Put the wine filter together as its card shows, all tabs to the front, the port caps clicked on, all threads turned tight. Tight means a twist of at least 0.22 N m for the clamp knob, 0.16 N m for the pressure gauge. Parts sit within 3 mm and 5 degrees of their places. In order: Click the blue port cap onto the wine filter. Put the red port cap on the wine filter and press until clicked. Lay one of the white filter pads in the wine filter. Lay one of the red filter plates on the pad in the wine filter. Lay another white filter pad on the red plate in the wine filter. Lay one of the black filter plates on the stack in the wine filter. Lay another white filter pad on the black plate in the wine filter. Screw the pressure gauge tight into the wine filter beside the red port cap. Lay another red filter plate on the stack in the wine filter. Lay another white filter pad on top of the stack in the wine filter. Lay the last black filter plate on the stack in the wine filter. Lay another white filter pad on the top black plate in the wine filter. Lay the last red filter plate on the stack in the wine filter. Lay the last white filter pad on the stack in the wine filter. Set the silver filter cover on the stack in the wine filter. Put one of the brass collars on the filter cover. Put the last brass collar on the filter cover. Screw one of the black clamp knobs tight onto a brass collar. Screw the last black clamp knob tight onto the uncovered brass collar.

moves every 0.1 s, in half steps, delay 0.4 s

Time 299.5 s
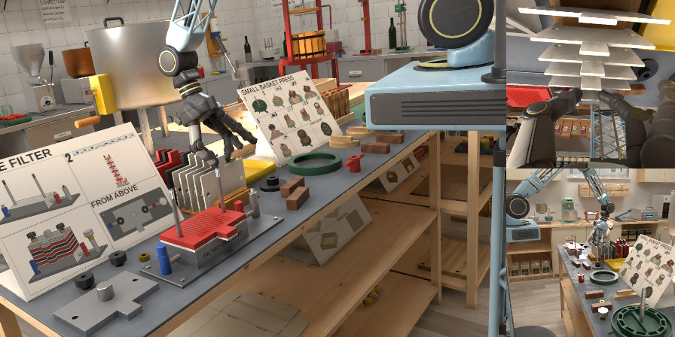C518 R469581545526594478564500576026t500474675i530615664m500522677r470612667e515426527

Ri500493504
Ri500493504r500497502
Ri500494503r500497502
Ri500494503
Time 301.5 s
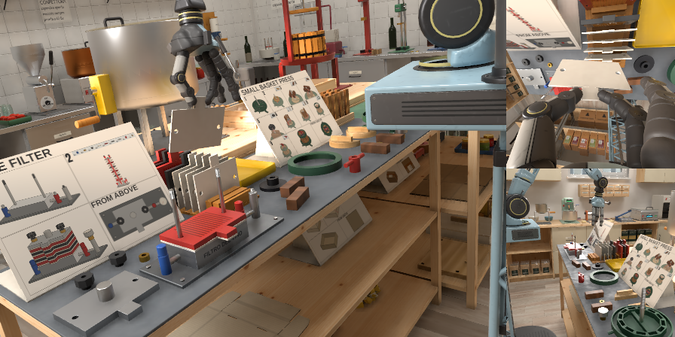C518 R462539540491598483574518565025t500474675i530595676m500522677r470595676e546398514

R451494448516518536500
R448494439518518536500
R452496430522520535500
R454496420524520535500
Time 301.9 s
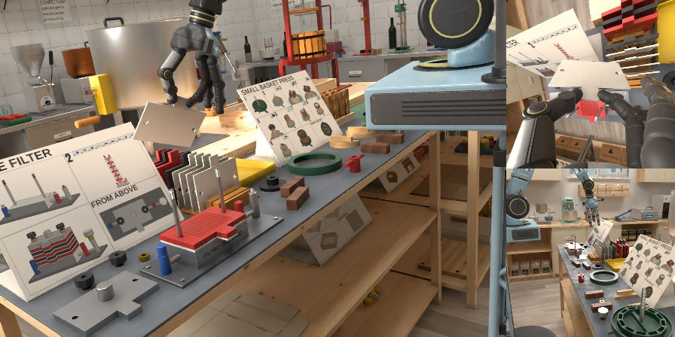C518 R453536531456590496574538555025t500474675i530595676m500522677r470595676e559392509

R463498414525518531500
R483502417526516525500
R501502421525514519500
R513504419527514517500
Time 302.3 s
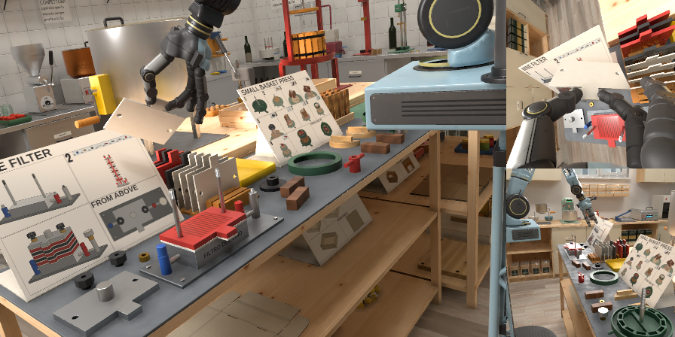C518 R442535519437576514571548552025t500474675i530595676m500522677r470595676e559391507

R534508417530514514500
R557514413535512511500
R581518416537508507500
R596528421540504502500
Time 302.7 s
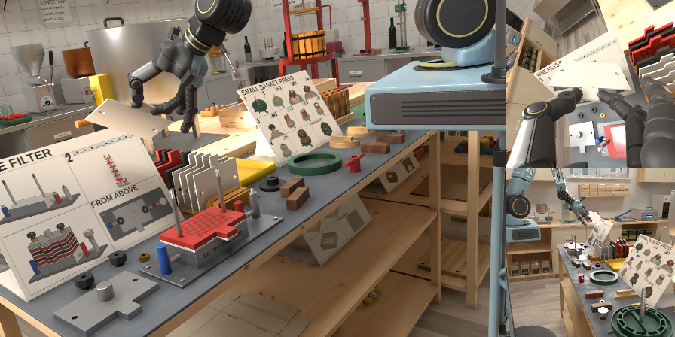C518 R439534505429563531568551553025t500474675i530595676m500522677r470595676e550394499

R594548434541500498500
R581568446540496493500
R567584458539496489500e412586404
R555590468535496488500e414594404
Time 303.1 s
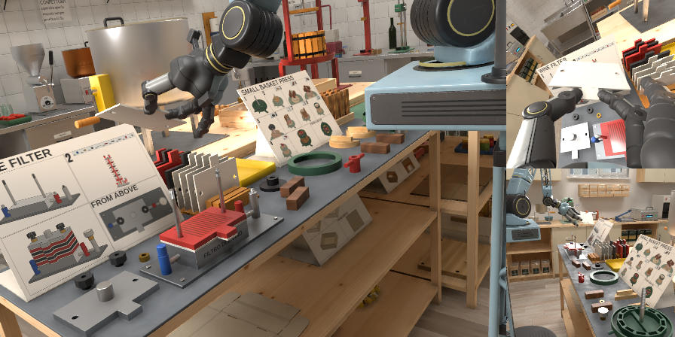C518 R452536486428546551569541560025t500474675i530595676m500522677r470595676e541399485

R548590472531494488500
R541582477527494489500
R534572480522496490500
R521554486515498495500
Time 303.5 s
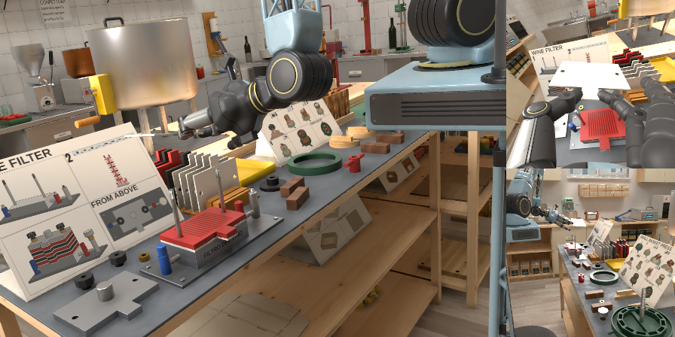C518 R466547477428536559569523569025t500474675i530595676m500522677r470595676e526411468

R508536491507500497500
R500518498
hold
R500500500
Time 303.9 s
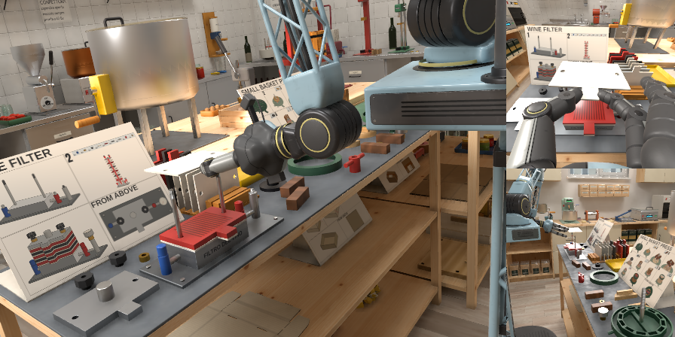C518 R475565471428529563567502574025t500474675i530595676m500522677r470595676e513430451

hold
hold
hold
R500510502502498500500
R500520502502496500500
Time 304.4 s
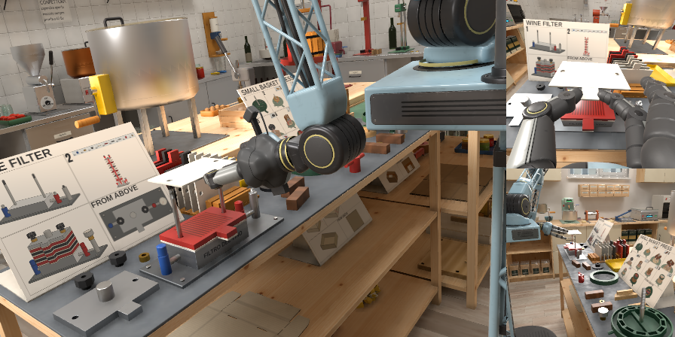C518 R475569470429529564567500574025t500474675i530595676m500522677r470595676e510436448

R500526502
R502524500
R502526500
R500528500
R500528500500498500500
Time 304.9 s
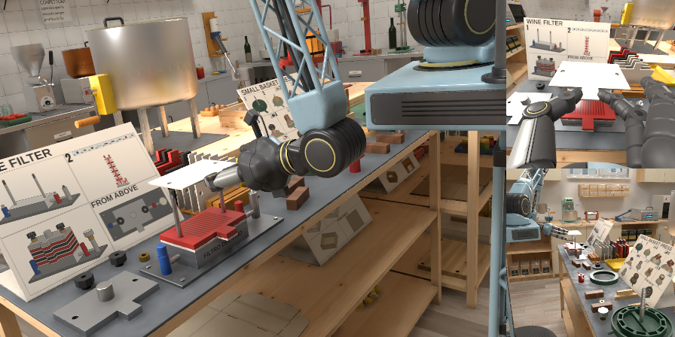C518 R475571471428528563566500575025t500474675i530595676m500522677r470595676e508438447

R500522500
R502514500
hold
hold
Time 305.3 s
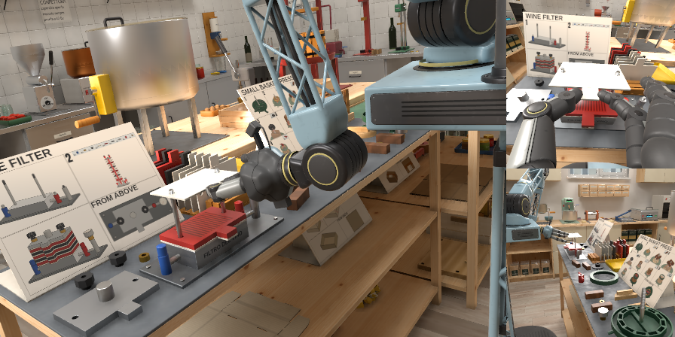C518 R475576471428528563566500576025t500474675i530595676m500522677r470595676e505444445

hold
R500516502
R500536502
R500556500
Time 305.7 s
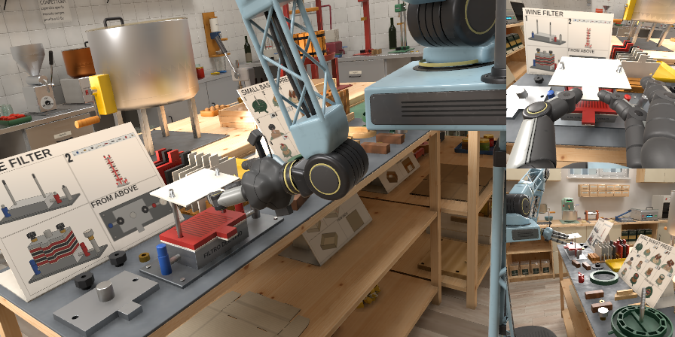C518 R475579470427528562565500576025t500474675i530595676m500522677r470595676e504448444

R500566500
R500564500
R500554500
R500538500
R500526502
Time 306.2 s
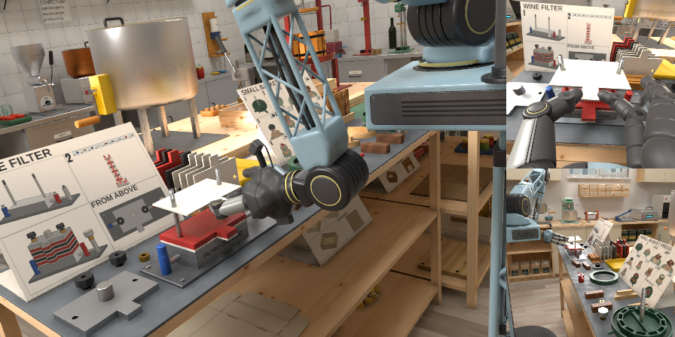C518 R475586471427528563565499576025t500474675i530595676m500522677r470595676e501454442

R500514502
hold
hold
hold
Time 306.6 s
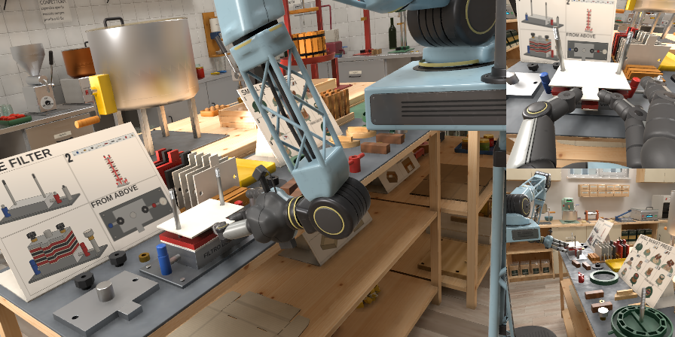C518 R475597470427528563565500576025t500474675i530595676m500522677r470595676e497466439

R502498500t500511497m500484495
R502498498t500501500m500499500
Rt500499500m500501500
R502500498
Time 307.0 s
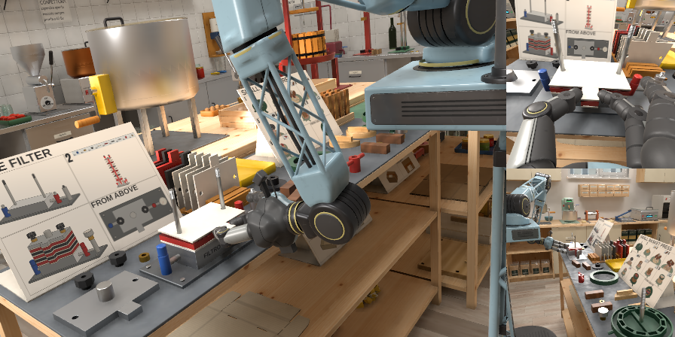C518 R475599471427528562565500576025t500474675i530595676m500522677r470595676e496468438

Rt500499499m500500499
R504496499t500499500
R507480495t500495500i500502499m500504500r500502499
R509456494500502502500t500490500i500514492m500511500r500515492
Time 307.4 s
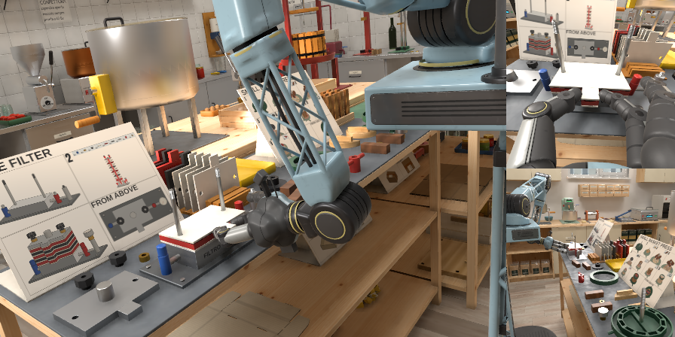C518 R476599470427528562565500576029t500472675i530595676m500525678r470595676e496468438

R502430502497502504500t500487500i500520489m500514500r500520488
R491410517495504507500i500518490m500511500r500520487
R478394532492504511500t500495501i500513491m500506501r500516489
R470386541490506512500i500511491r500511492
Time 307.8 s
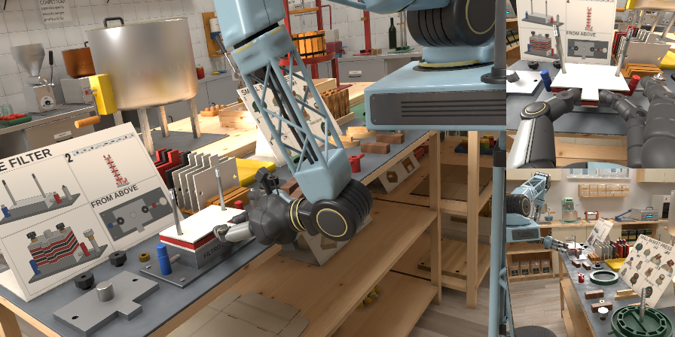C518 R476596470427528562565500576034t500469675i530595676m500527677r470596676e497467438

R459396555484508511500t500499500i500509493r500507494
R450412570478510508500
R443438587471512503500i500503498r500501499
R439462596466512498500r500505496e558406592
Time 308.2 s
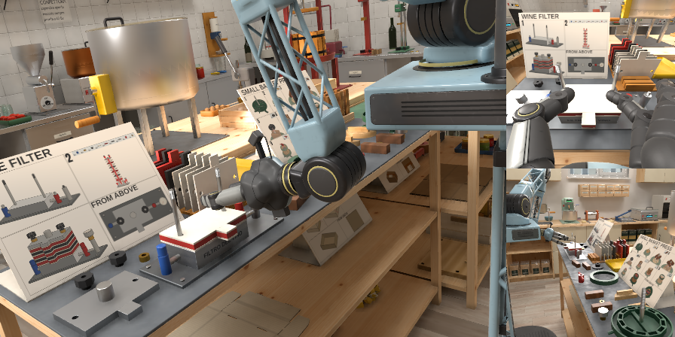C518 R474577473427527563567507574057t500459676i530616664m500539678r470620661e502449445

R443480599463508493500r500505496e565416575
R450486590461504491500e564424579
R457490589461500489500e561434597
R463492589462498487500e558444601
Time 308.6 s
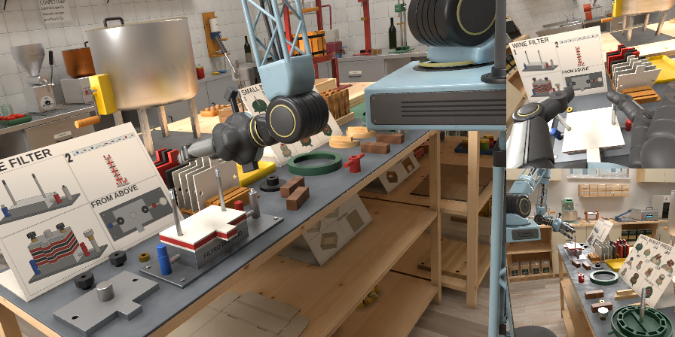C518 R464562489431535563572522566058t500458676i530625657m500540678r470620661e511426465

R470494582465494483500
R476496575465492483500
R478498575465492481500
R479500577466488477500
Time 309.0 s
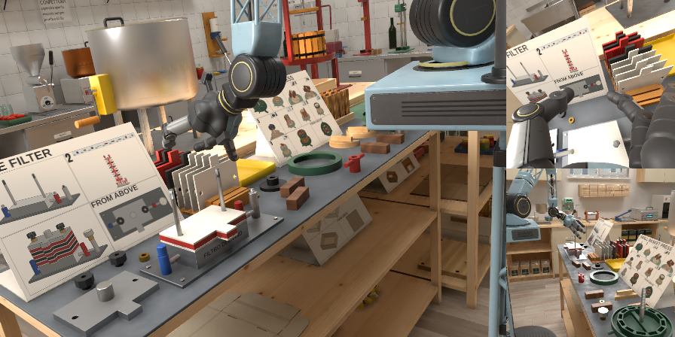C518 R454560508435555553575534557058t500458676i530625657m500540678r470624658e524411482

R483500578466484473500
R485502579467482471500
R485502577469482472500
R487506571471480470500e489516547
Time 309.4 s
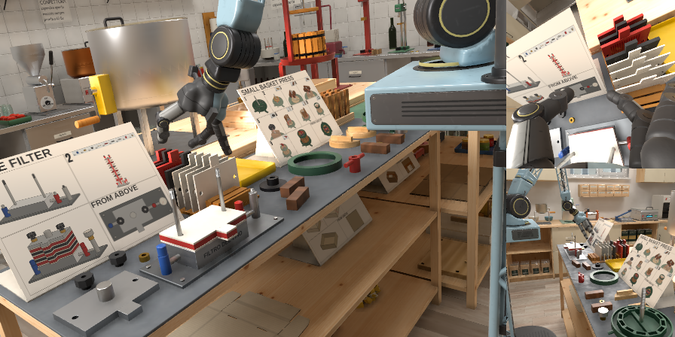C518 R449559523441573535577538551058t500458676i530625657m500540678r470623658e534403500

R488508565476478467500e476526542
R490508561478478465500e466536553
R492510564478478463500e461544558
R492512564479478461500
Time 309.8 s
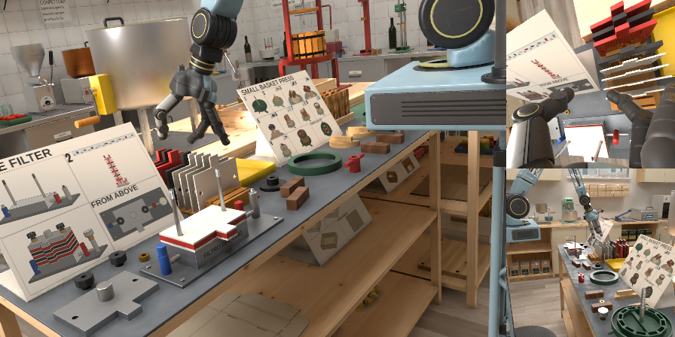C518 R446560538454588511578534552058t500458676i530625657m500540678r470623658e539402514

R491518559482476458500
R491520557484474454500e424582549
R492524553486474455500e420594548
R490530551490476457500e421602540
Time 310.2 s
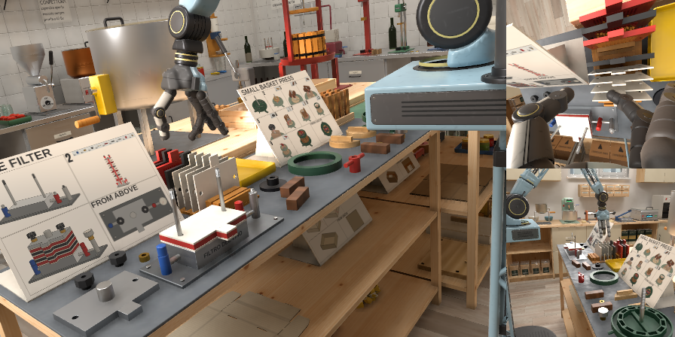C518 R445562549474596493577525559058t500458676i530625657m500540678r470623658e534408524

R490534541493478462500
R489534526494486477500
R490530512498494489500
R495518503
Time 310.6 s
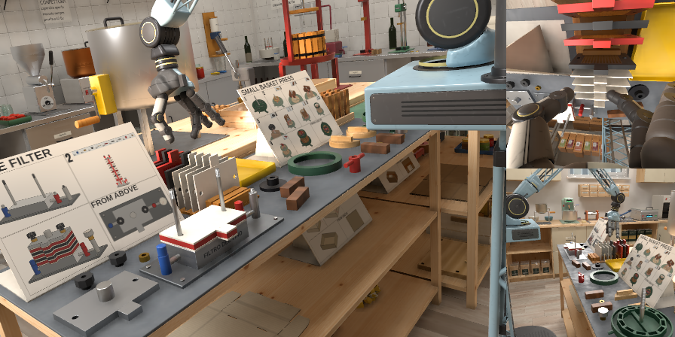C518 R444566563510597479570508571058t500458676i530625657m500540678r470623658e519424533

hold
R500500498
R500500498
R500500500
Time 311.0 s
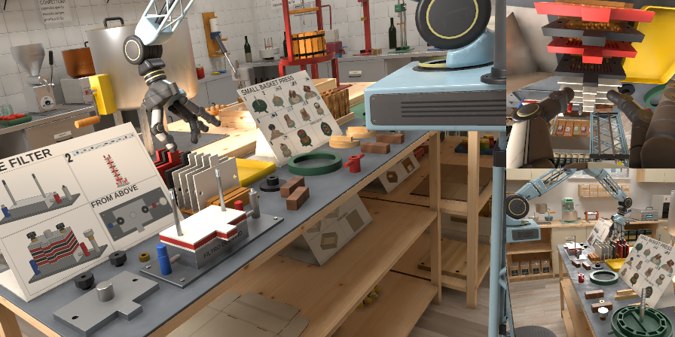C518 R443572569526594478565500576058t500458676i530625657m500540678r470623658e508440538

R500500500
hold
hold
R502520500t500502500m500498500
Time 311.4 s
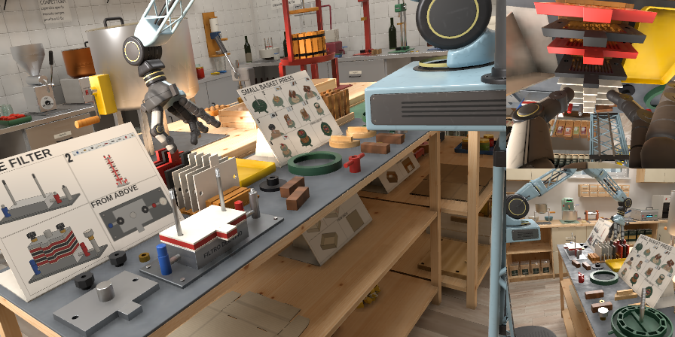C518 R443573568526594478565500576058t500458676i530625657m500540678r470623658e508441538

R502538502t500505500m500494500
R502546502498500500500t500509500m500491500
R502534502t500511500m500489500
R502518500t500512500m500488500
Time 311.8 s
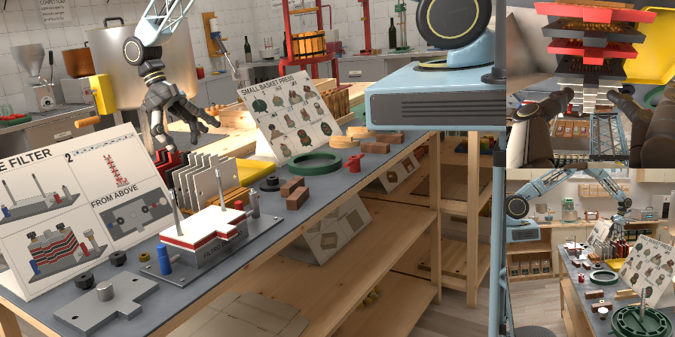C518 R443573568526594478565500576058t500458676i530625657m500540678r470623658e508441538

Rt500512500m500488500
Rt500511500m500494500
R500500500t500499500m500499500
Rt500506497i500498501m500486495r500499500
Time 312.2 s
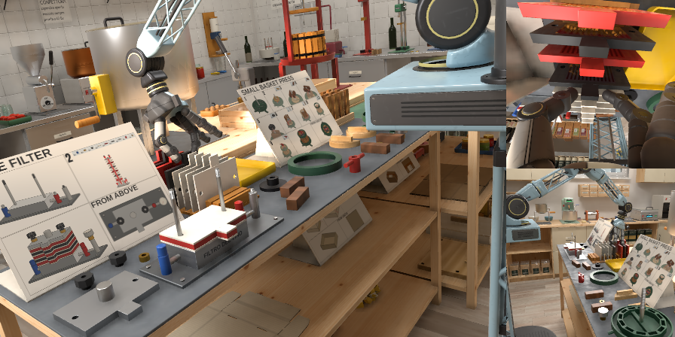C518 R443581569526594477564500576040t500467676i530625657m500530678r470623658e505445540

Rt500514494i500495504m500473489r500496503
Rt500521492i500492506m500465484r500493506
Rt500521492i500492506m500467485r500493505
Rt500522492i500492506r500495504
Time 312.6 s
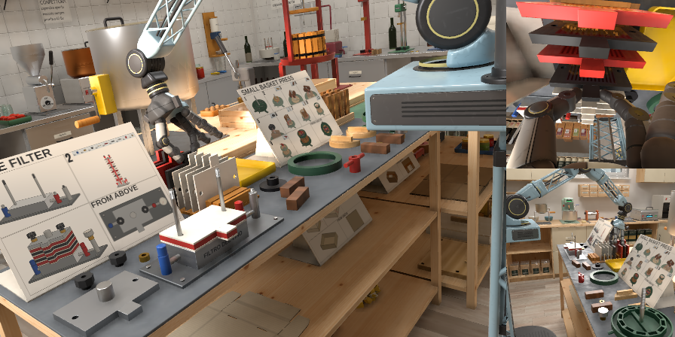C518 R443581569526594477564500576029t500473676i530625657m500525679r470623658e505445540

Ri500492505r500495503
Ri500492505r500494504
Ri500492505
Ri500492505r500494504
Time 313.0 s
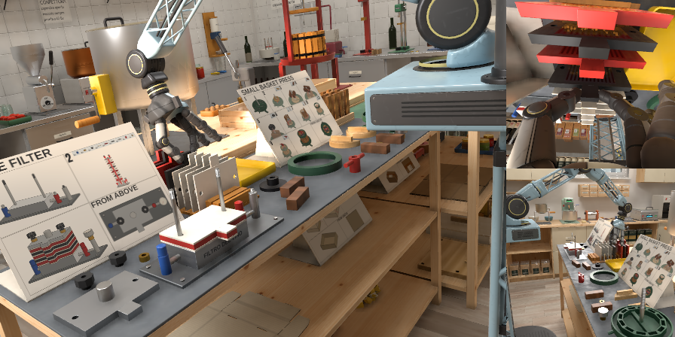C518 R443581569526594477565500576025t500473675i530616664m500522678r470613667e505445540

Ri500492505
Ri500492504
Ri500492504r500499500
R500496500
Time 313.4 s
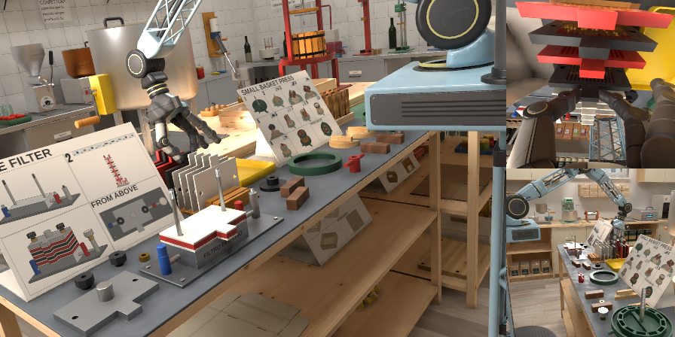C518 R443581569526594477564500576025t500473675i530608669m500522678r470608670e505445540

R500478500
R500456500i500498501r500497502
R502428500r500495502
R502406500
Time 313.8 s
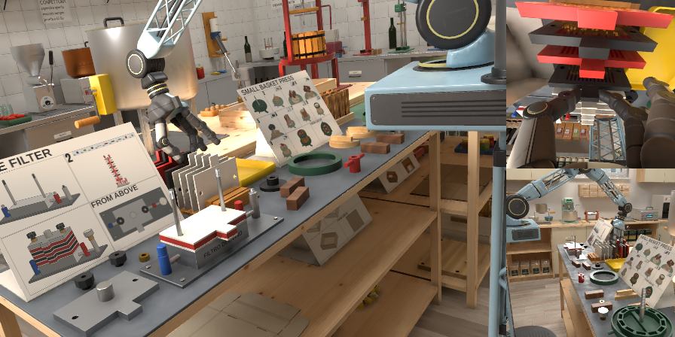C518 R443581569526594477564500576025t500473675i530598675m500522678r470603673e505445540

R500384500
R500372498500500502500r500496501
R496368489500500508500
R490372476501500515500
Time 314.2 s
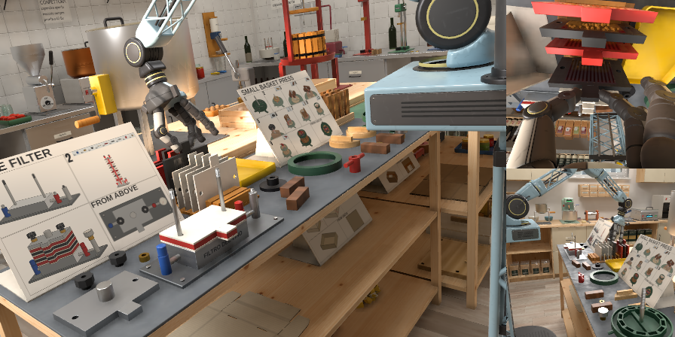C518 R443571569526594478565500576025t500474675i530595676m500522678r470600674e508441538

R478384455501502527500
R471400438501504537500e582412465
R466416422504506545500
R462428409502506551500
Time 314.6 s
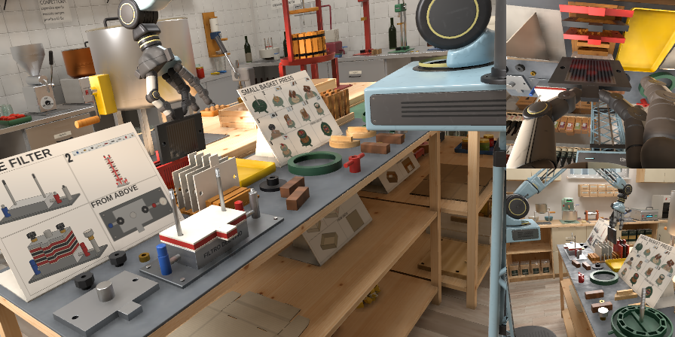C518 R442546567522595478565503576025t500474675i530595676m500522678r470595676e516428534

R457448394502508555500
R458468388502512555500
R465484385504516552500
R475490385505516548500
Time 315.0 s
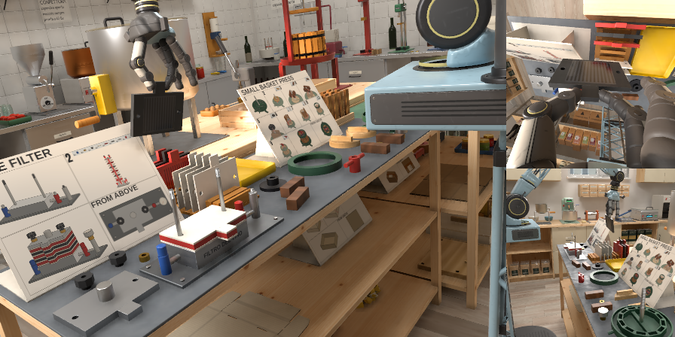C518 R435526554495598480564518575025t500474675i530595676m500522678r470595676e531410526

R487494388506516546500
R502496394509518540500
R515498399511520537500
R528500397512522533500
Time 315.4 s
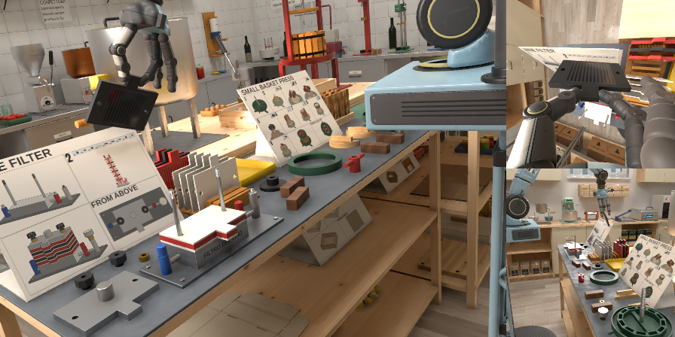C518 R426520532459590485559539570025t500474675i530595676m500522678r470595676e548398515

R547506401515522527500e534482458
R563508406520522524500e529486455
R580510413523520519500e523490455
R587510419526518515500
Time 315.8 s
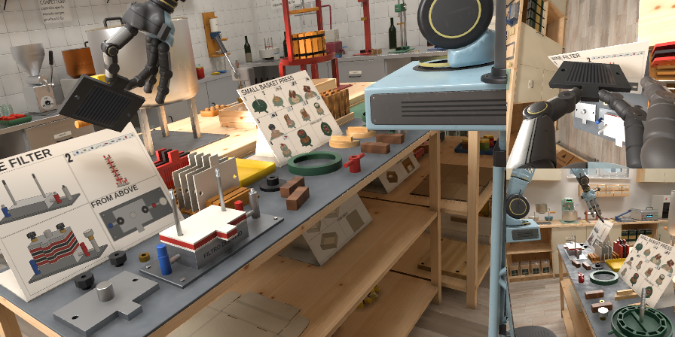C518 R425519513437578495556549567025t500474675i530595676m500522678r470595676e558392507

R597518427531516510500
R606528433534514504500
R603552440539510497500
R593576448540508491500
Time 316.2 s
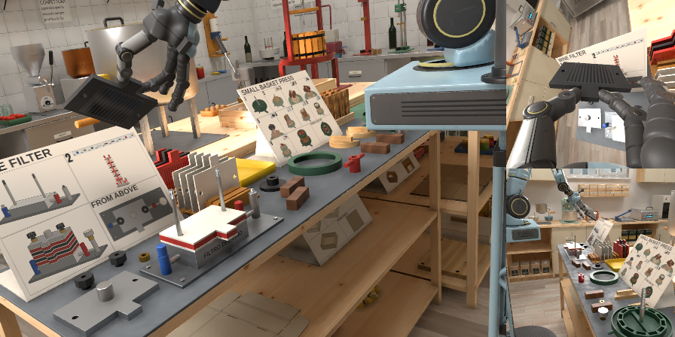C518 R439520492425564517557550565025t500474675i530595676m500522678r470595676e565389498

R573592459539504487500
R557592466538500485500
R548586472533500486500
R543578476529500487500
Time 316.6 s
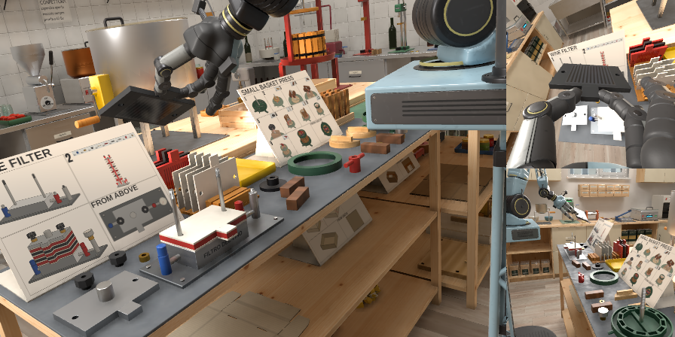C518 R460527479426556538562534571025t500474675i530595676m500522678r470595676e563389489

R530566481520500490500
R515548487511500494500
R503528493504500499500
R500512498502500500500
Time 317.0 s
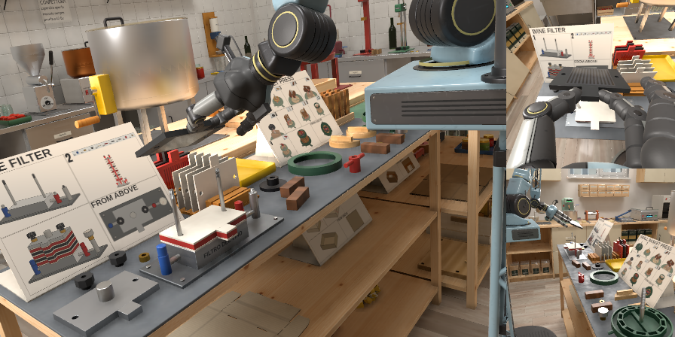C518 R472545473432552552565509576025t500474675i530595676m500522678r470595676e540400478

hold
hold
hold
R500518500500502502500
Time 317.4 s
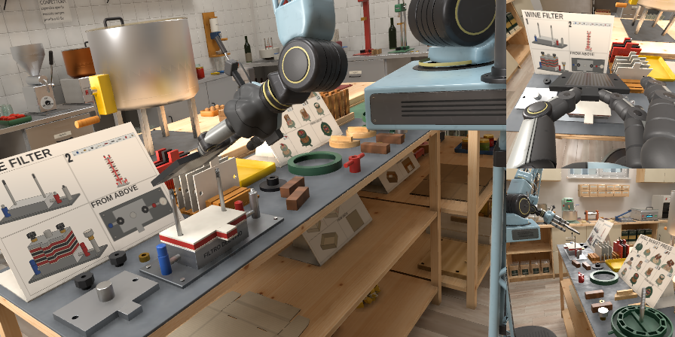C518 R475554471434550556565500576025t500474675i530595676m500522678r470595676e528409470

R502536500
R500546500
R500542500
R502536502
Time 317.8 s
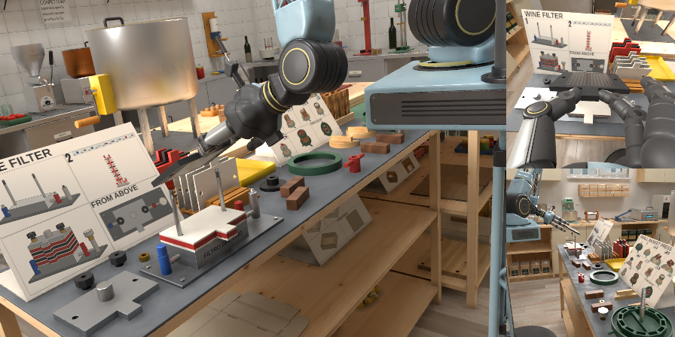C518 R475554471434550556565500576025t500474675i530595676m500522678r470595676e527410470

R502536500
R500532500
R500528500
R500524502
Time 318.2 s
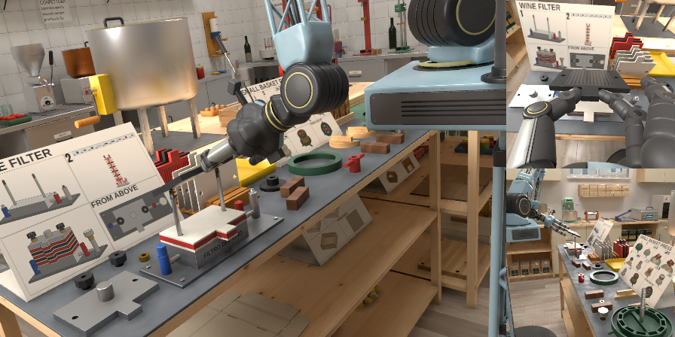C518 R475563471434550557566501575025t500474675i530595676m500522678r470595676e520417467

R502526500
R502528500
R500532500
R500530500
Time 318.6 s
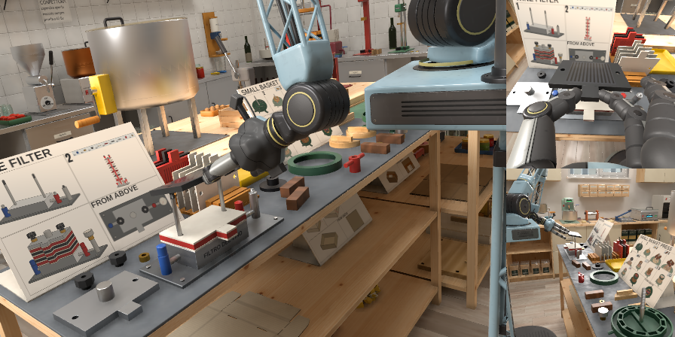C518 R475569471434549557566501575025t500474675i530595676m500522678r470595676e514423464

R500526500
R500514500
hold
R500500502
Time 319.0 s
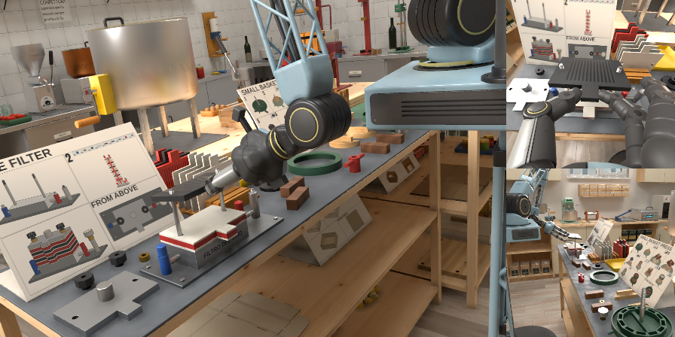C518 R475575471434549557566501576025t500474675i530595676m500522678r470595676e510429462

hold
R500502502
R500516502
R500536500
R500556500
R500566500
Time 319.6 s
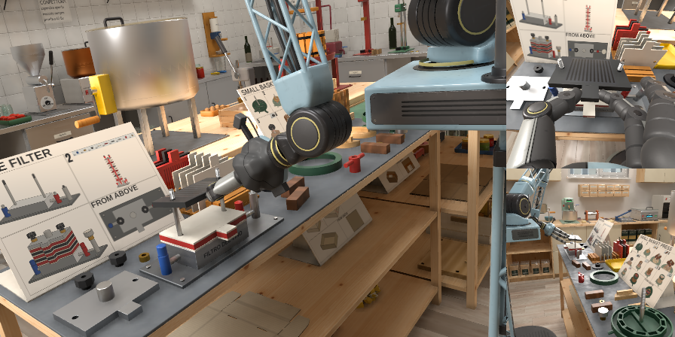C518 R475578471434549557565501576025t500474675i530595676m500522678r470595676e507432461

R502564500
R502554500
R502538500
R502526500
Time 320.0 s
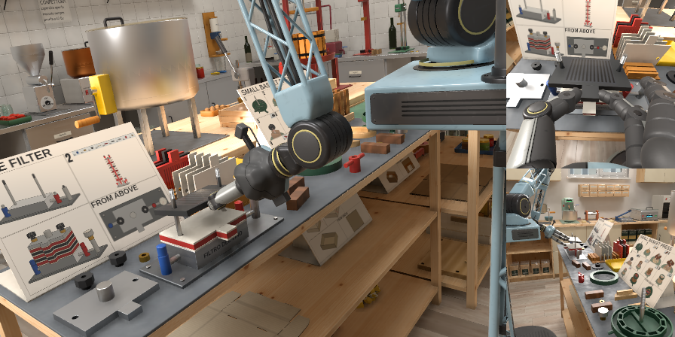C518 R475584471434549557566501576025t500474675i530595676m500522678r470595676e503439459

hold
hold
hold
R500500500t500516494m500475490
